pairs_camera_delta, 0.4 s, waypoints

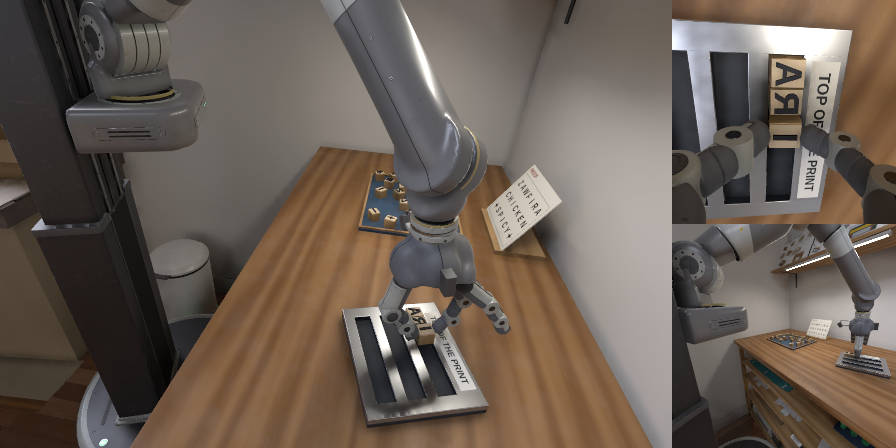R 140 158 574, 7 84 54, 98 -15 9, 22, tips 0 -23 176, 30 115 165, 0 22 178, -30 110 167. Base. Camera 484, 5 -85 -53

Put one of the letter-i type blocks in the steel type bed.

position x=-1 y=+4 z=+6 rotation rx=-0.1 ry=-0.6 rz=+1.9 grip=-15 thumb thumb_x=+0 thumb_y=+3 thumb_z=-1 index index_x=+0 index_y=+2 index_z=-1 middle middle_x=+0 middle_y=-5 middle_z=-2 ring ring_x=+0 ring_y=+0 ring_z=+0 | base forward=+0 left=+0 turn_left=+0.0
